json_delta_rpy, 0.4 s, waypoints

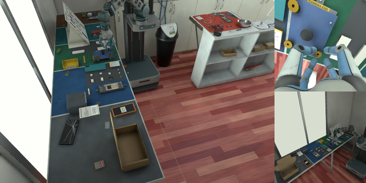R 466 -432 62, 0 0 -100, -90 44 0, 37, tips 0 -28 157, 28 0 157, 0 28 157, -28 0 157. Base. Camera 1876 -621 933, -67 22 -71, 31 95 0

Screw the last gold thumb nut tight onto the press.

{"arm": {"position": {"x": -101.0, "y": -19.7, "z": 20.0}, "rotation": {"roll": 0.0, "pitch": 0.1, "yaw": 20.3}, "grip": 0.20, "thumb": {"thumb_x": 0.0, "thumb_y": 2.0, "thumb_z": -0.5}, "index": {"index_x": -1.4, "index_y": 0.0, "index_z": 0.4}, "middle": {"middle_x": 0.0, "middle_y": -1.5, "middle_z": 0.4}, "ring": {"ring_x": 1.0, "ring_y": 0.0, "ring_z": 0.6}}, "base": {"forward": -0.4, "left": 0.0, "turn_left": 0.0}}
